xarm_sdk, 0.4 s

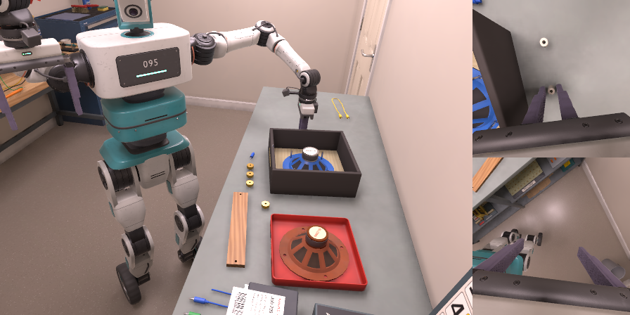R 297 -325 361, 0 0 -100, 0 -100 0, 128. L 308 553 22, 0 0 -100, -78 62 0, 26. Base. Camera 1121 -373 717, -67 49 -55, 58 82 2
right.set_servo_cartesian([297.2, -325.5, 360.5, -180.0, 0.0, -0.1])
right.set_gripper_position(850)
left.set_servo_cartesian([307.9, 552.9, 22.3, -179.9, 0.0, -128.5])
left.set_gripper_position(174)
base.move(0.0, 0.0, 0.0)

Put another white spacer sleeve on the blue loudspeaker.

right.set_servo_cartesian([297.3, -325.4, 360.5, -180.0, 0.0, -0.1])
left.set_servo_cartesian([308.2, 552.9, 21.0, -179.8, 0.0, -128.5])
left.set_gripper_position(81)
base.move(0.1, 0.0, 0.0)
